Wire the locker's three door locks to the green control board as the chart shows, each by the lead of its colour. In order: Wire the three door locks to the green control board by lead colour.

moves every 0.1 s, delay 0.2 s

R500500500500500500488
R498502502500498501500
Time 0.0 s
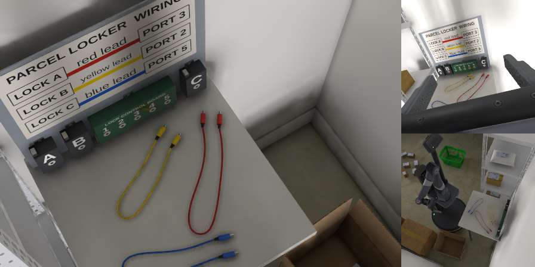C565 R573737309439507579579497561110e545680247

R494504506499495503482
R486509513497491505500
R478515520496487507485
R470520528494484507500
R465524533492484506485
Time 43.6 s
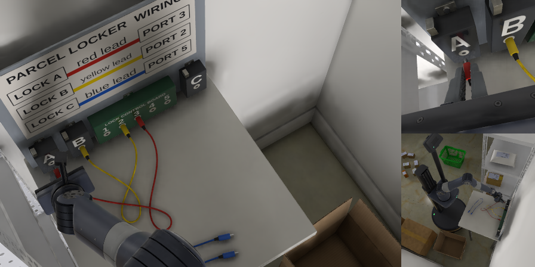C565 R422817373465571561587500550011e489719296

hold
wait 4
R499499502
R497499504
R497500504
R498500504
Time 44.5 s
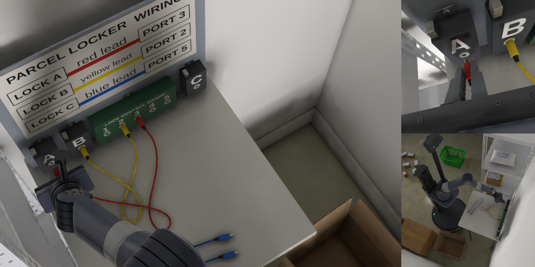C565 R422817374465571561587500550011e490719296

R498499505
R498498505
R498499506
R497499507
R497499507
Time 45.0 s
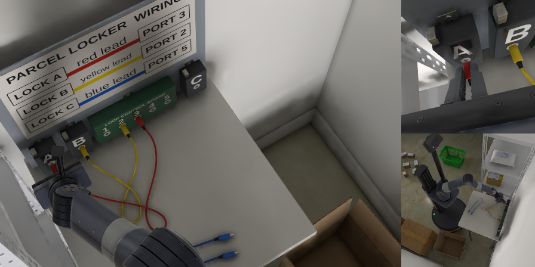C565 R420817376465571561587500550011e489721297

R496499507
hold
hold
R500499501
R502499499
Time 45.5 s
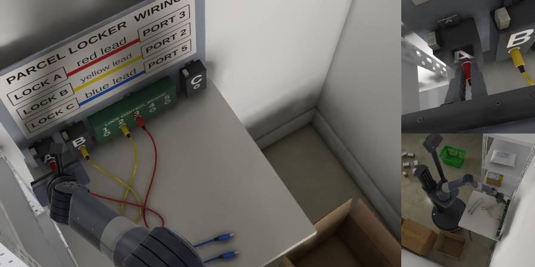C565 R420817377465571561587500550011e488722298

R502499498
R502499498500500500500
hold
hold
R502499499500500500511
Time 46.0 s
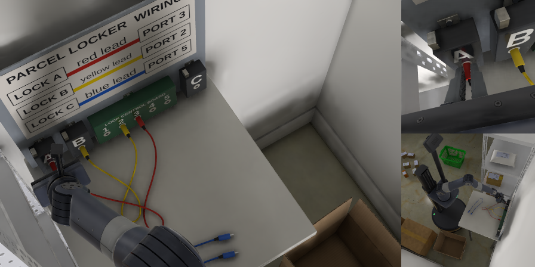C565 R420817377465571561587500550011e489722298

hold
hold
hold
R502498498500500500508
R504493495
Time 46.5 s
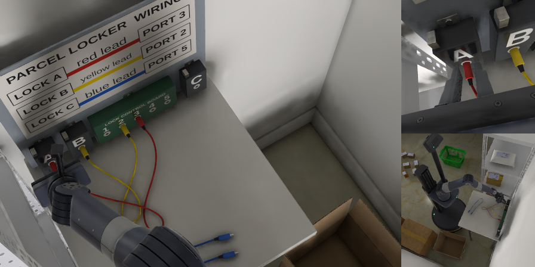C565 R420817377465571561587500550022e489722298

R507487491499501500500
R515479485498504499500
R524476480496510498500
R532478479494519497500
R536484480493526497500
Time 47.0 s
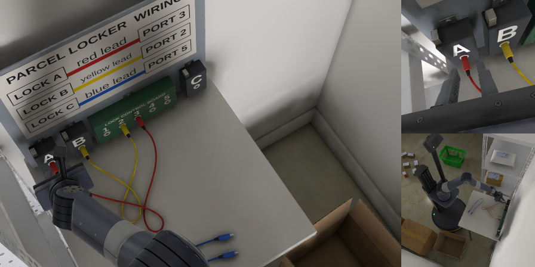C565 R424811372468572561589500546030e491716295

R539489482493530498500
R542492483494531498500
R543494484495531499500
R544496484497532500500
R546497484498532499500
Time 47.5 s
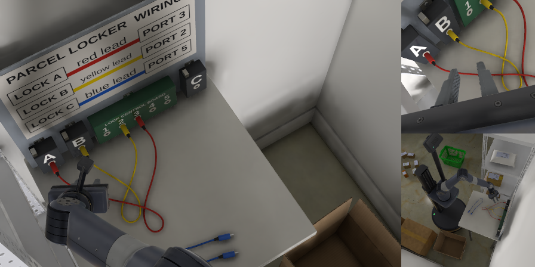C565 R444804362501580559600501497030e496706286

R548499483499532499500
R549500483500531499500
R550501483501530498500
R551503483502530498500
R552504483503530497500
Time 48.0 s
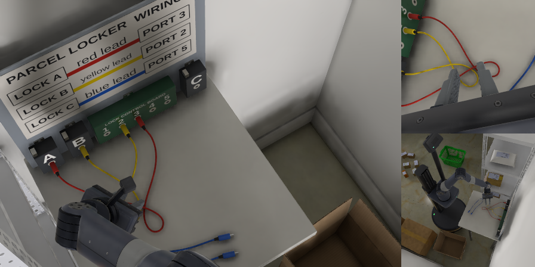C565 R469804352533582547582500442030e499702284

R553506483503529495500
R554509482503528494500
R552512483503525494500
R547515484502521494500
R538517487501516494500
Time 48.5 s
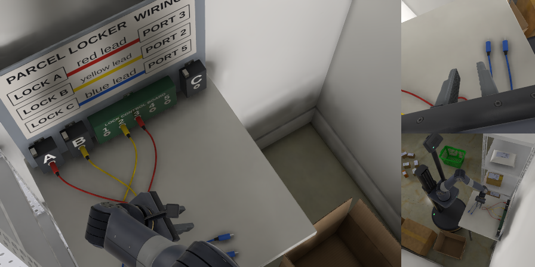C565 R497808342559576526540500408030e503701287

R528517491501510495500
R516515495501505497500
R507511498
R503506499
hold
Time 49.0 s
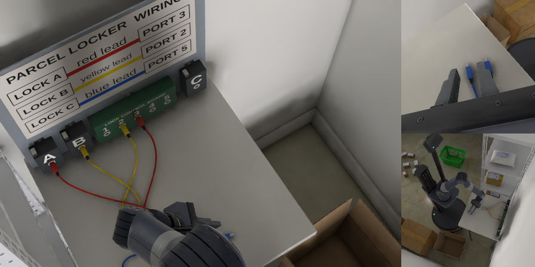C565 R512817337569571514520500402030e503705293

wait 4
R500500500
hold
hold
hold
R503503501
